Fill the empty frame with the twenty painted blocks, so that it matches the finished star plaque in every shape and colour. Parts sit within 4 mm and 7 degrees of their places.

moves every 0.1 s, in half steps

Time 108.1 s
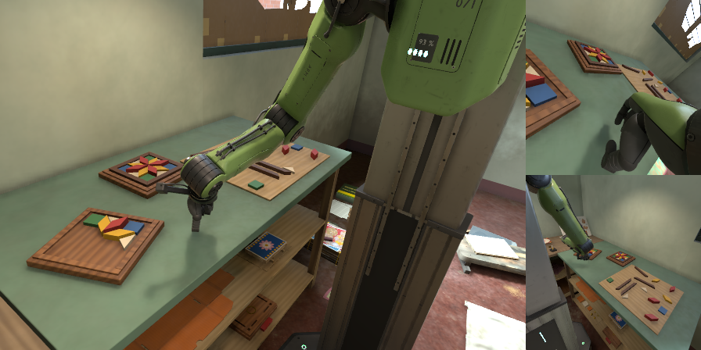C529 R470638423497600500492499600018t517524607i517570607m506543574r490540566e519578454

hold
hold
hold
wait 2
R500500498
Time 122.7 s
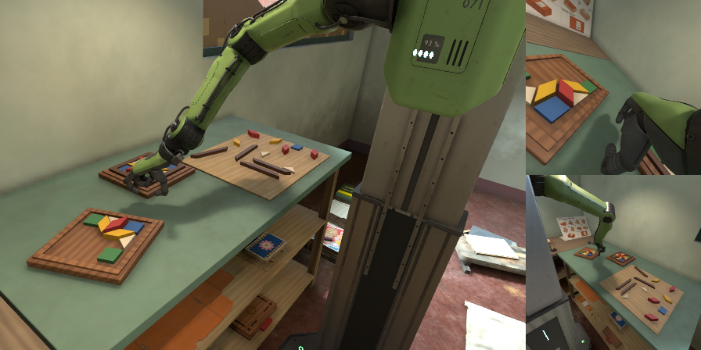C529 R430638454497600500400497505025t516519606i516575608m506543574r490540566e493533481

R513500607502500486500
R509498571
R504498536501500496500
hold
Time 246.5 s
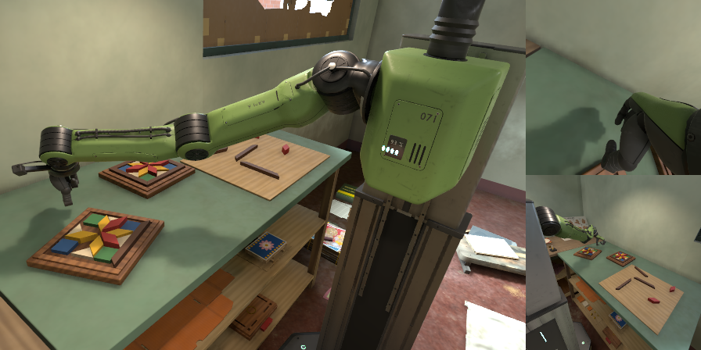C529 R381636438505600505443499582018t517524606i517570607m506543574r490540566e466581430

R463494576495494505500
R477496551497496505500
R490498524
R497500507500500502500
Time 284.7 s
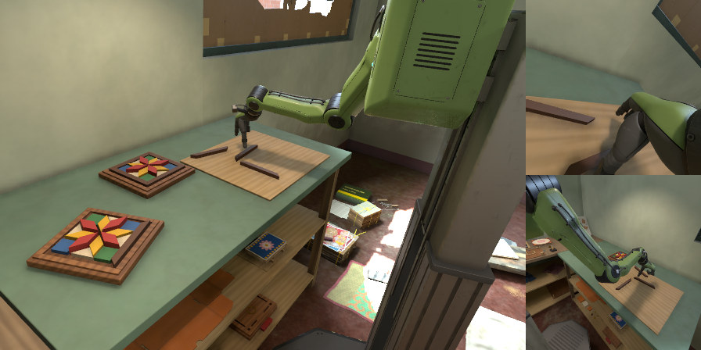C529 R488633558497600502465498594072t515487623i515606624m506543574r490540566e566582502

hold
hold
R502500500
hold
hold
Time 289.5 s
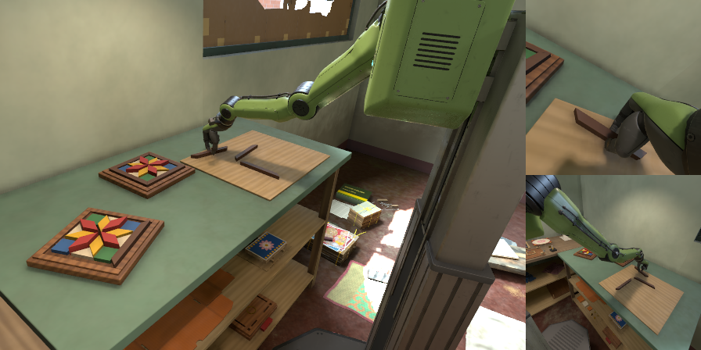C529 R461644549500600500435500576004t515533624i515561625m507544571r490540562e538574496

R500484500m500500497r500500497
R500480498502500500500
R500474498m500500497r500501497
R503472503500502498500
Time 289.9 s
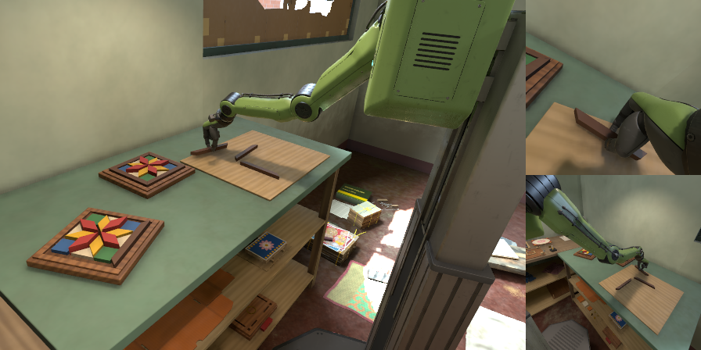C529 R461640549500600501435499576004t515533624i515561625m507544568r490541559e540575496

R510462521500510500500m500500497r499501498
R521456542500518502500
R536466557502522502500m500500497r500501499
R546484559500522500500
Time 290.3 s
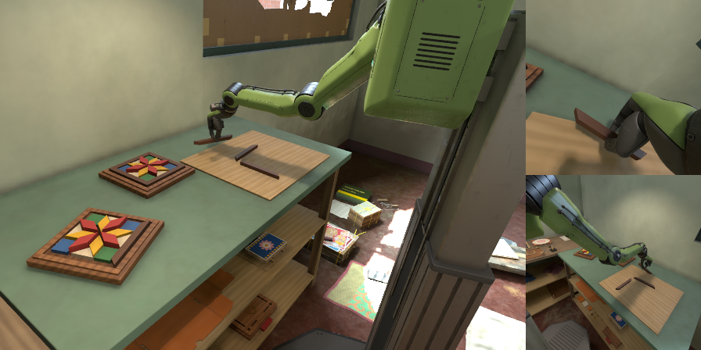C529 R463633555499600501442499581004t515533624i515561625m507544565r490542557e543574500

R547498556500520498500
R543504546500516498500m500501499r500501499
R526504528
R512502511500504500500
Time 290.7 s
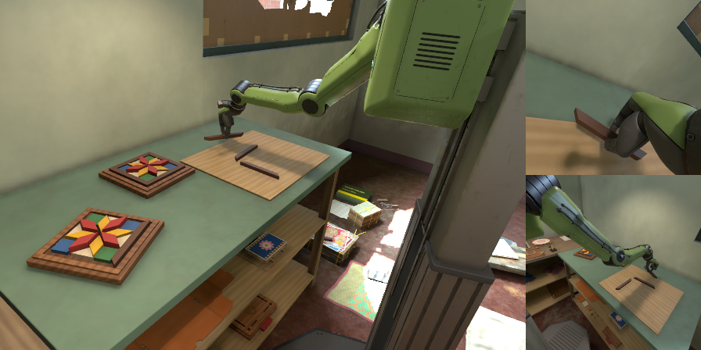C529 R473633566501600502453499588005t515533624i515561625m507545563r490543556e546573504

hold
R500498500500500500500
hold
B500500505
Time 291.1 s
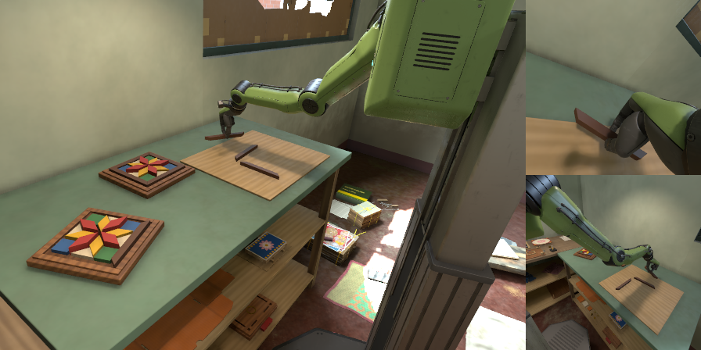C529 R473633566500600502453499588005t515533624i515561625m507545562r490543556e546573504

B500500514
B500500526
R497498495 B500500537
B500500547
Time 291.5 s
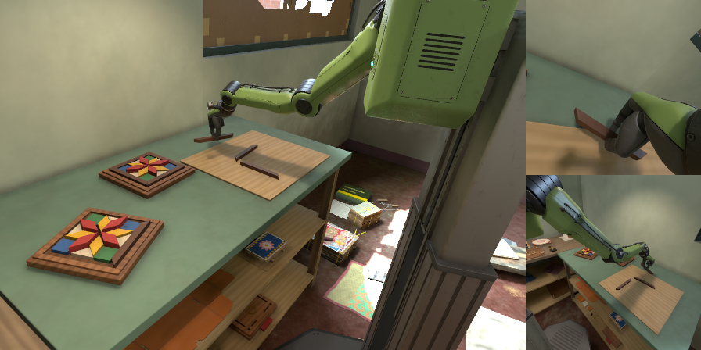C529 R460633556500600502446499584005t515533624i515561625m507545562r490543556e540573501

B500500556
R500500500 B500500564
R498500499 B500500570
B500500576
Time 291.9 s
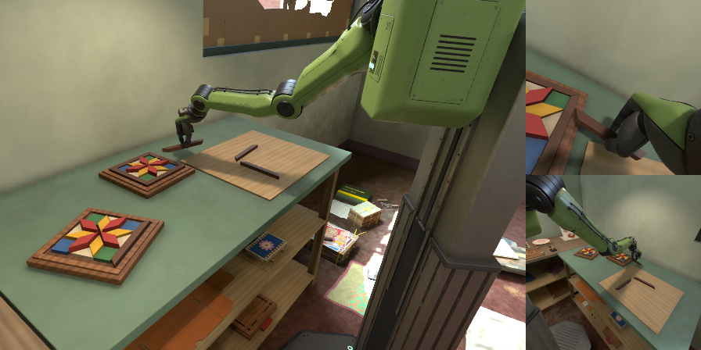C529 R439633534500600502434499575005t515533624i515561625m507545562r490543556e525573491

B500500580
B500500583
R501498498 B500500585
B500500586
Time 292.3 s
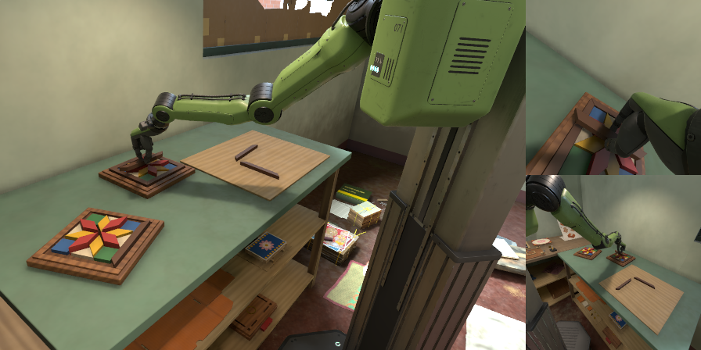C529 R411632491500600501416499555005t515533624i515561625m507545562r490543556e507573475

B500500585
B500500581
B500500576
B500500571
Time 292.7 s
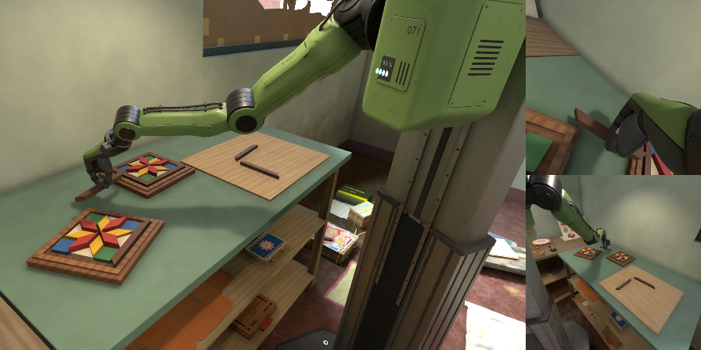C529 R397632449499600501406499535005t515533624i515561625m507545562r490543556e494573455

B500500564
B500500557
R500500500 B500500547
R501500502 B500500537
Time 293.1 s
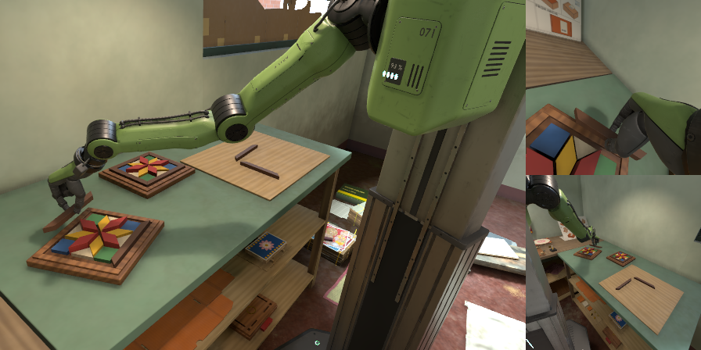C529 R393632420499600501402499520005t515533624i515561625m507545562r490543556e488573439

B500500527
R501500502 B500500517
R499500503
hold
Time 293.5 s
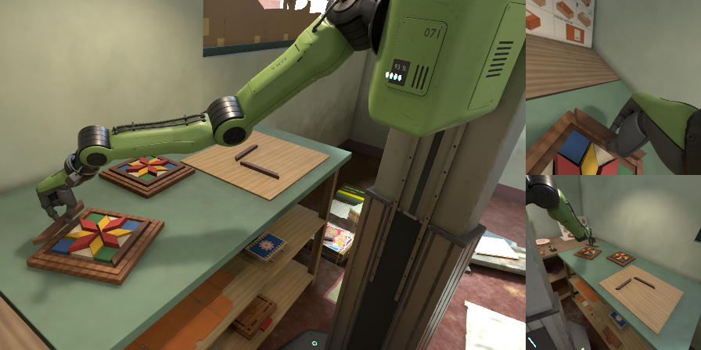C529 R393633412499600502401499516005t515533624i515561625m507545562r490543556e486573433

hold
hold
hold
R502502505500502500500
R503504512500506500500
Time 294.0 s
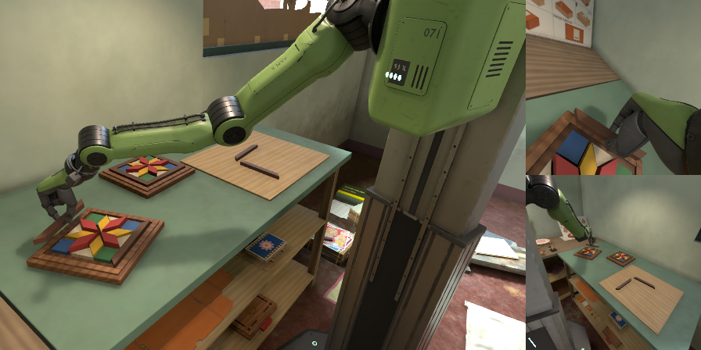C529 R393633413499600501401499516005t515533624i515561625m507545562r490543556e486573434

R503508512
R501512506498502501500
R500518500
R499520498499500498500
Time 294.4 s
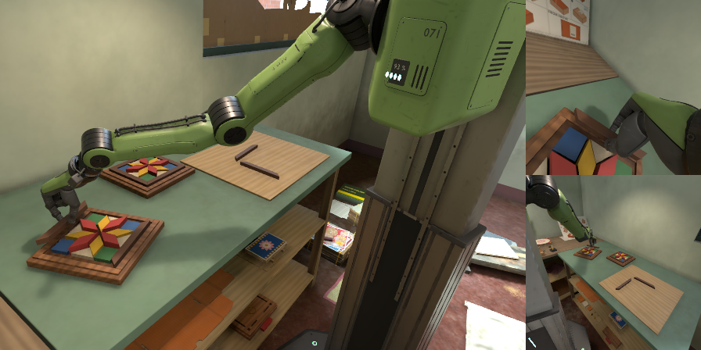C529 R393635414499600500402499518005t515533624i515561625m507545562r490543556e486573434

R499516498
R500514500499500498500
R501512502
R500508500
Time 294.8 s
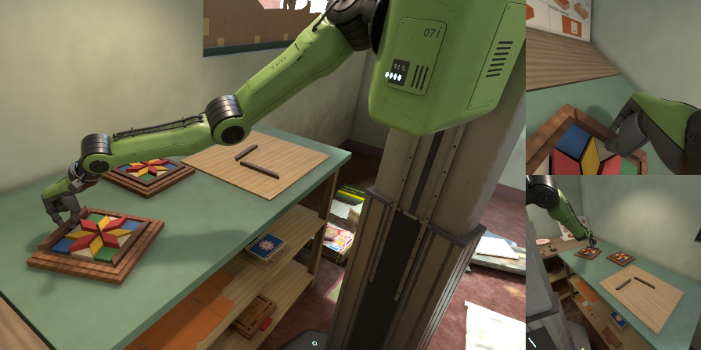C529 R393638414500600500402500518005t515533624i515561625m507545562r490543556e485572432

R504504498
R510500498
R514500498
R514500498
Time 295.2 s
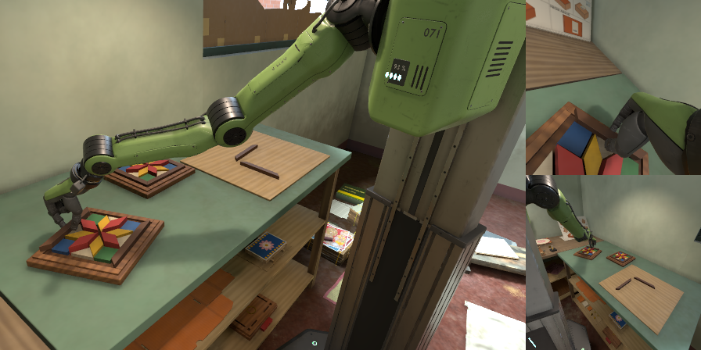C529 R394639414500600500402500518005t515533624i515561625m507545562r490543556e487573433

R510500498
R508500499
Rt502507498i501491497
R504500498
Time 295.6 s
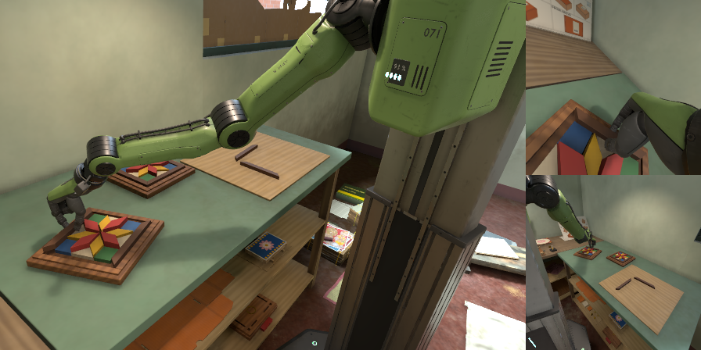C529 R396639414500600500402500518005t515533624i515561625m507545562r490543556e488575435

R502500499
hold
hold
Rt501504499i501496499
Rt500499500i500499500
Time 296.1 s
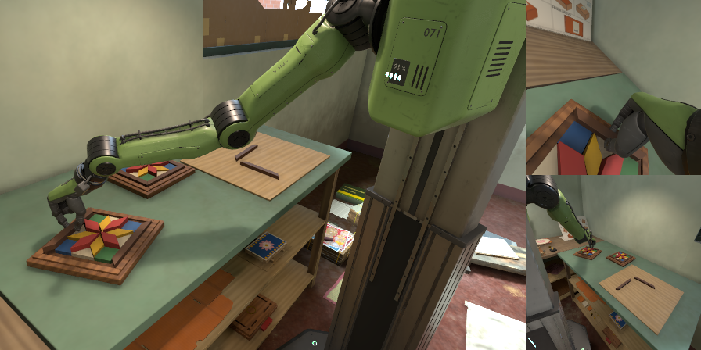C529 R396639414500600500402500518005t516533624i516561625m507545562r490543556e489575435

Rt500498500i500501500
Rt500497500i500502500
Rt500497500i500503500
Rt500498500
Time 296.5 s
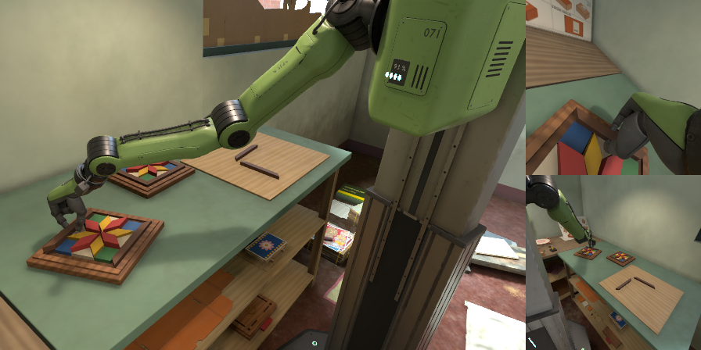C529 R396639414500600500402500518009t516530624i516563626m507545562r490543556e489575435

hold
Ri500501500m500499504r500499503
R500496500m500498507r500498506
R500492500t500499500m499499508r500497507
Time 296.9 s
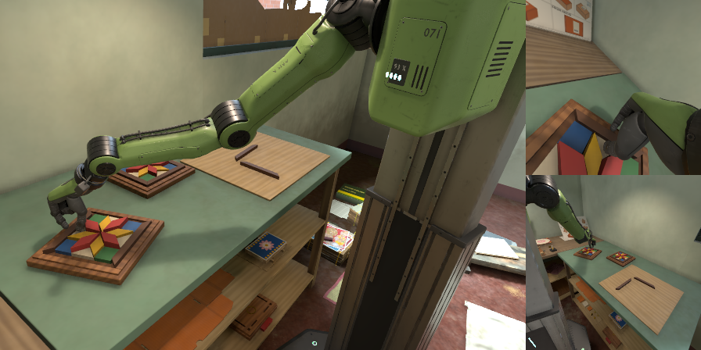C529 R396639414500600500402500518010t515529624i516565626m507543566r490542559e489575435

R500484500r500498506
R502478499503500501500m500501504r500499504
R504474514502500505500m500500502r500500503
R513476538503502512500m500500502
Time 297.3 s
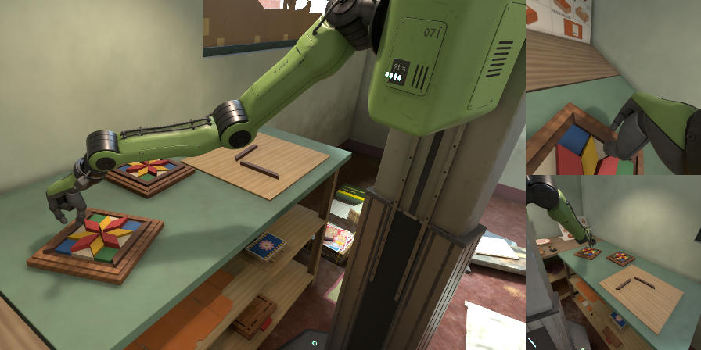C529 R396636414500600501402499518011t515528624i516565626m506543572r490540565e490576437

R524482568503502521500m500500502
R535488592503500525500
R545494609502496528500
R552498619499494527500
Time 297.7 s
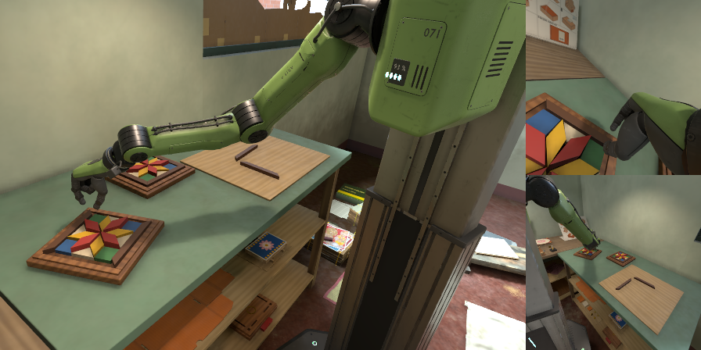C529 R401632429485599503403485519011t515528624i516565626m507543574r490540566e501579459

R557500626497490521500
R557500626494486516500
R558502627494484507500
R558502627494484496500
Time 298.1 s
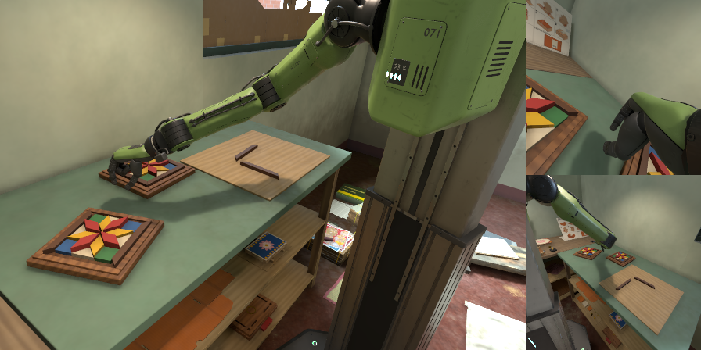C529 R413632457471596497405471510011t515528624i516565626m507543574r490540566e511565489

R560502627493484485500
R559504625494484476500
R560506622495486469500
R560504622497488464500
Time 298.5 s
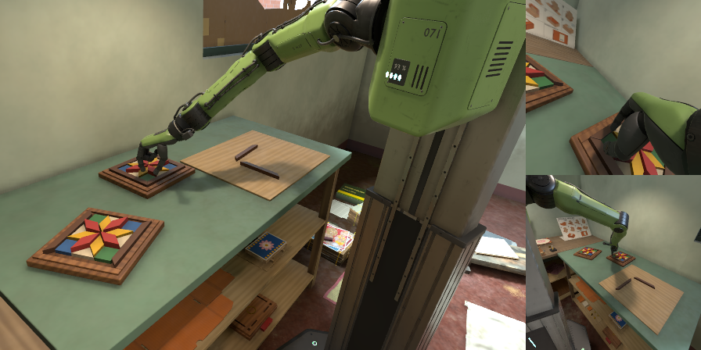C529 R425633483485598491401485500011t515528624i516565626m507543574r490540566e508539503

R562502617501492462500
R560500607503496463500
R557498593503498468500
R552496575504500474500
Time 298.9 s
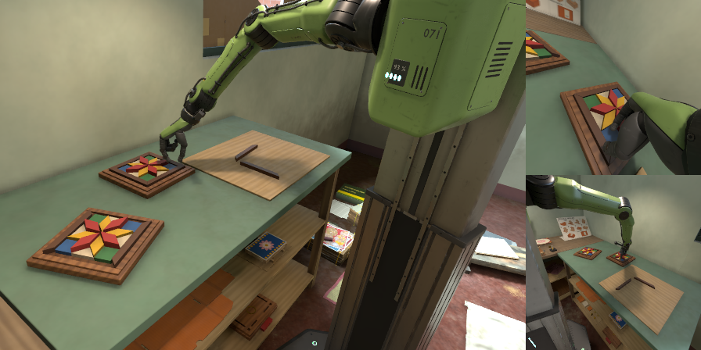C529 R438633505510599491401510496011t515528624i516565626m507543574r490540566e502527503

R538498551503500483500
R520498524
hold
hold
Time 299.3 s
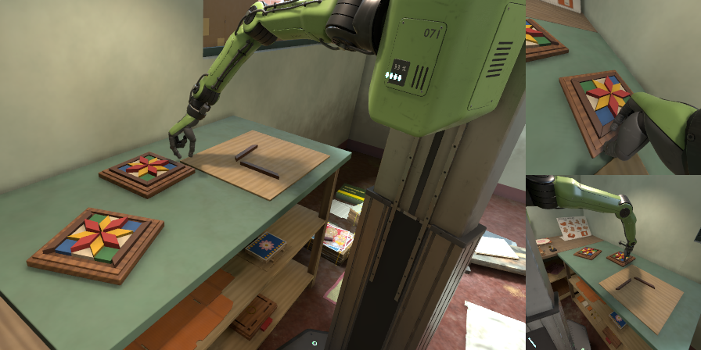C529 R443633512518598492402517496011t515528624i516565626m507543574r490540566e501525502

hold
R502500499 B500500496
B500500485
B500500467
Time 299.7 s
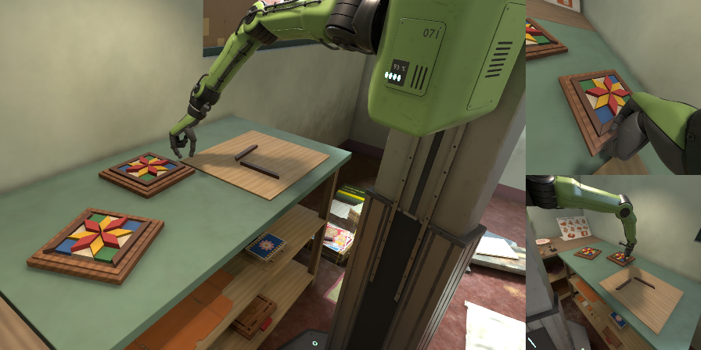C529 R444633513518598492402517497011t515528624i516565626m507543574r490540566e502525504

R504500503500502500500 B500500450
R504500504 B500500438
B500500430
R501498502 B500500427
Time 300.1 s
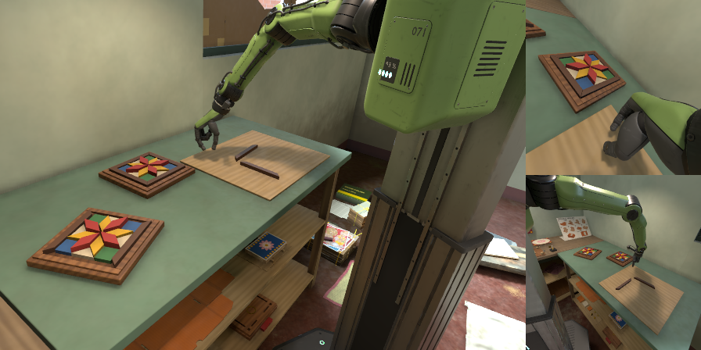C529 R460633532517598490402518512011t515528624i516565626m507543574r490540566e519525516

B500500430
B500500438
B500500451
B500500466
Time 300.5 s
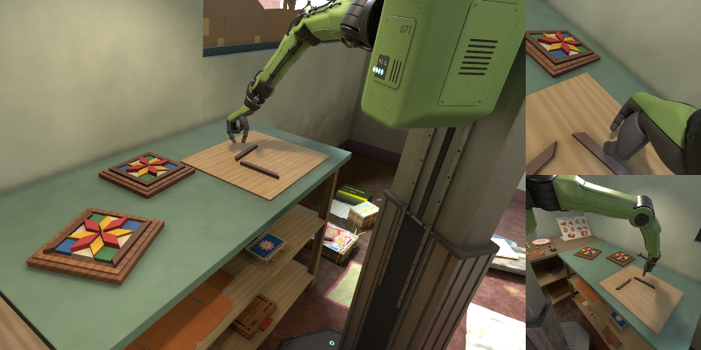C529 R489633556514598486407518531011t515528624i516565626m507543574r490540566e539525526

R497498497 B500500483
R496498496
hold
hold
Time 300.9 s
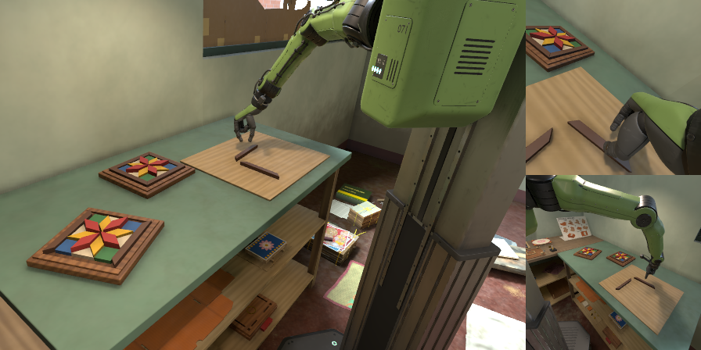C529 R493633558513598486408518534011t515528624i516565626m507543574r490540566e543525528

hold
R501500499
hold
hold
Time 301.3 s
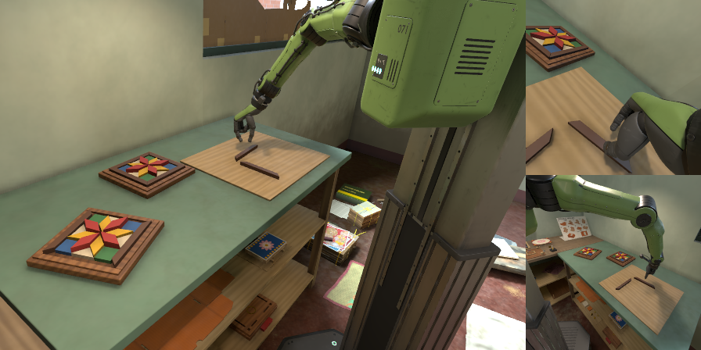C529 R493633558514598486408518534011t515528624i516565626m507543574r490540566e542525528

R504512496506510500500t500498501i500502500
R507524493513518501500
R511532491517518508500t500498500
R510534493519510515500i499501500
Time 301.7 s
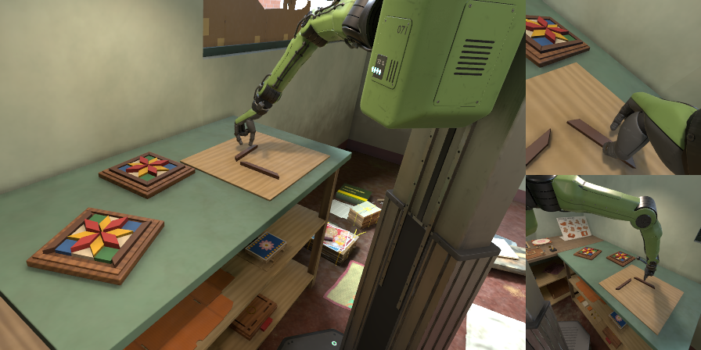C529 R493637557511599492411513543014t515526625i516567626m507544574r490540566e545526528

R507532496515504517500
R504530496509500511500
R501524499504500507500
R499516499502500504500
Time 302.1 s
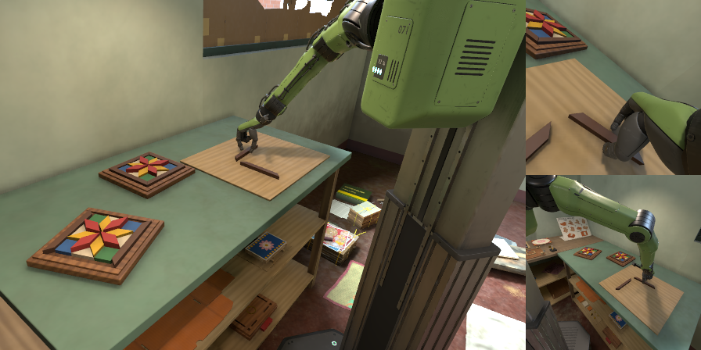C529 R494642557503600499411503545015t515526624i515567626m507544574r490540566e554536527

R499508499502500504500
hold
hold
hold
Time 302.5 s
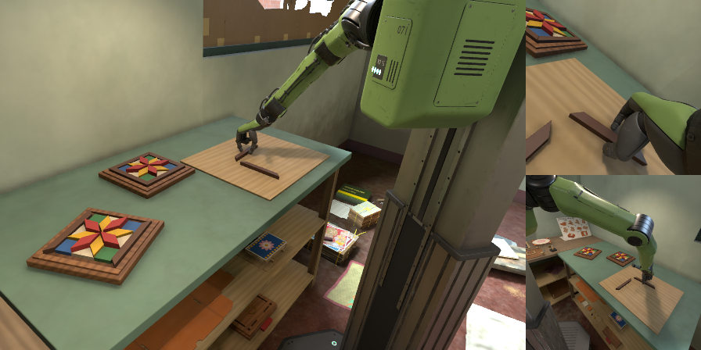C529 R494644557501600500411501546015t515526624i515567626m507544574r490540566e556538526

hold
Rt500505500i501494500
hold
Rt500505500i501494500
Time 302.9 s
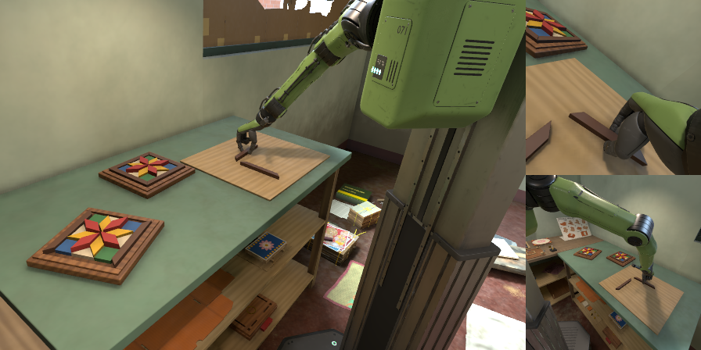C529 R494644557501600500411501546008t515530624i516562626m507544574r490540566e556538526

Rt500504500i500494500
Rt500504500i500494500
Rt500501500i500497499
Rt500505498i501494497m500500499r500500499
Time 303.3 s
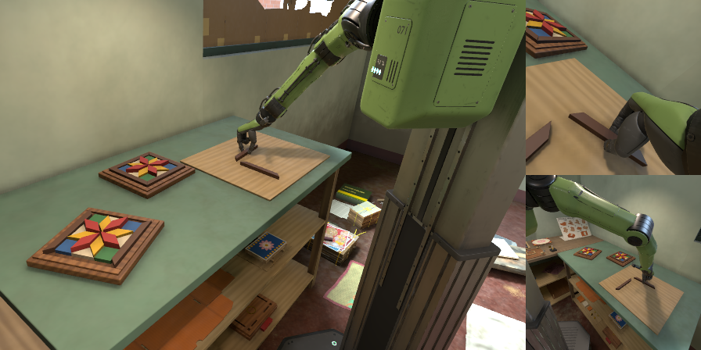C529 R494644557501600500411501546006t515530625i516560626m507544574r490540566e556538526

Rt501509497i502491496m500500497r500500497
R501498499500500500500i501492497
R501492499499500499500i501492498m500500497r500500497
R500486500497500497500m500500497r500500497
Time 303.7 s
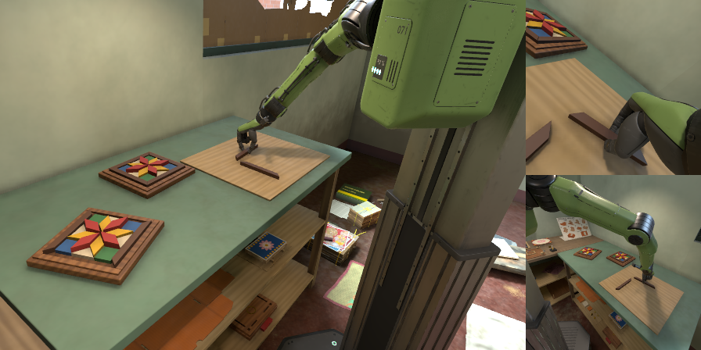C529 R494643557502600499411502546005t515531624i516559625m507544571r490540562e555538527

R500480500497500494500m500500497
R499474501497500492500m500500497r500500497
R497470503495500487500
R480466498490492488500m500500497r500501497
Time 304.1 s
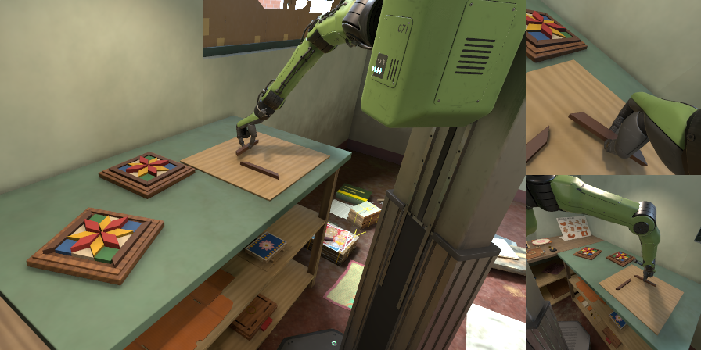C529 R494638557508600496411509545005t515531624i516559626m507544568r490540559e549529528

R452454490484478491500
R424442478481462493500m500500497r500501498
R410432456480452498500
R409426436479444502500t500509498m500501498r500501499
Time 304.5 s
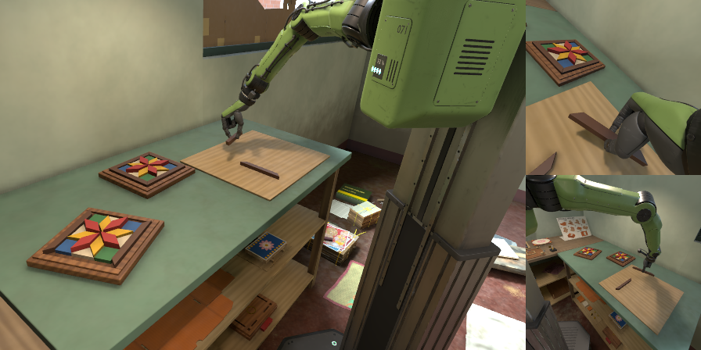C529 R479626550514598486403517517005t515531624i516559626m507544564r490541557e535522527

R413422423480440503500
R421422414483438506500
R425422410486438509500m500500499r500501499
R431420407488436513500
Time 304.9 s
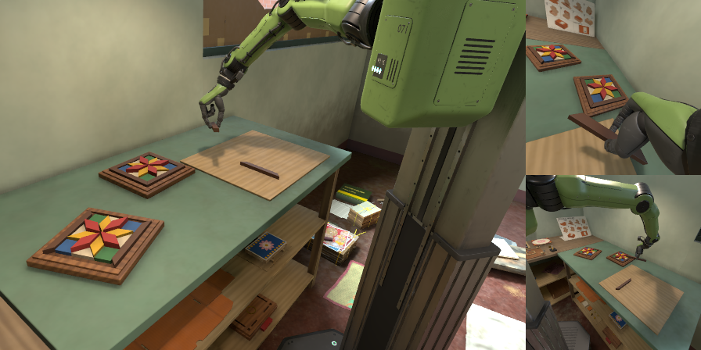C529 R464612535517597483403513478005t515532624i516559626m507545563r490542556e524515523

R435420406491438516500
R439420404493440519500
R442418404496442518500
R445416404499446518500
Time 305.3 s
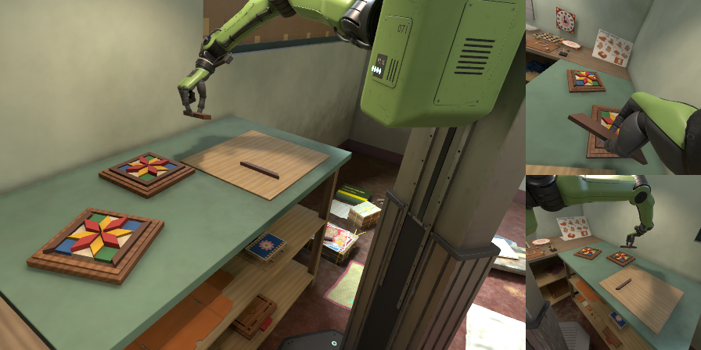C529 R450594514511598486424500435005t515532624i516559626m507545563r490543556e516506519

R446416402501452520500
R452422411501460520500
R463434426502468518500
R477456451502478513500
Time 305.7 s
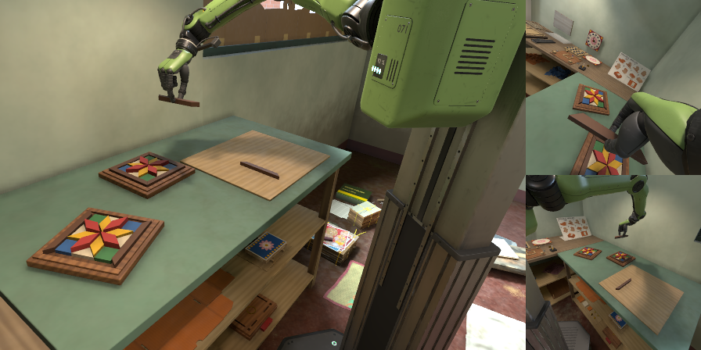C529 R440579497502599490445492417005t515532624i516559626m507545563r490543556e510496513

R492480479
hold
R501500501
R500500500500500500500
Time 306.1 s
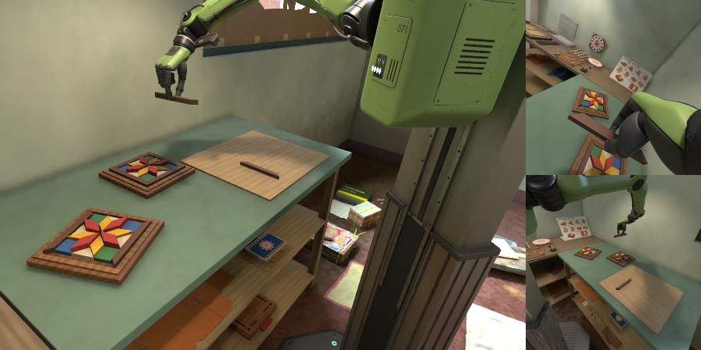C529 R440578496501599489447492416005t515532624i516559626m507545563r490543556e510495512

hold
B500500504
B500500516
B500500533
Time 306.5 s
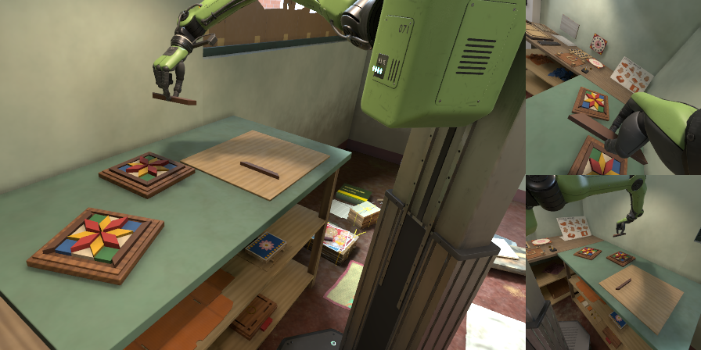C529 R438578492501599490449492414005t515532624i516559626m507545563r490543556e508495511

B500500550
R497500494 B500500562
B500500570
R501498494 B500500573
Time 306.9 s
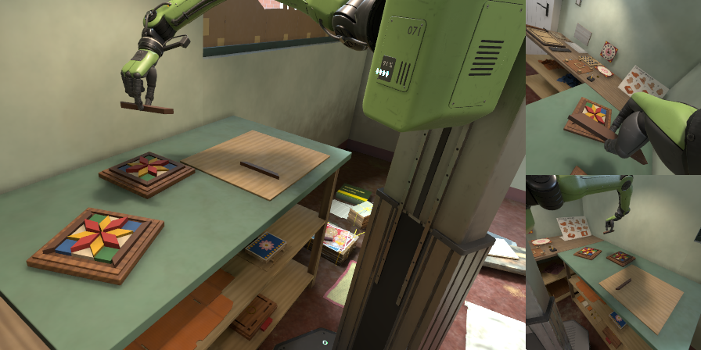C529 R425578463503599490465492407005t515532624i516559626m507545563r490543556e492495497

B500500570
B500500563
B500500552
R501500502 B500500538
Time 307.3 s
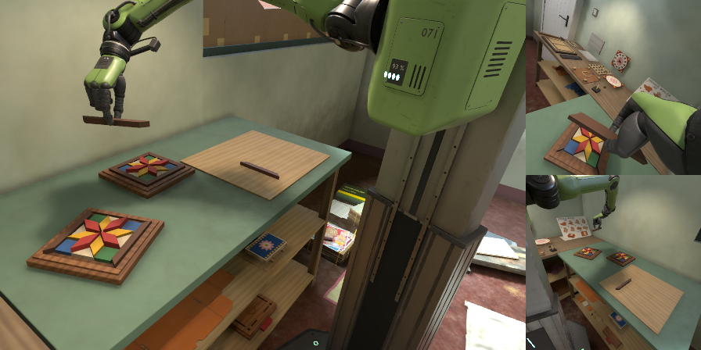C529 R419578437505599491480492402005t515532624i516559626m507545563r490543556e478494478

R500500504 B500500520
hold
R501500506t502508498
hold
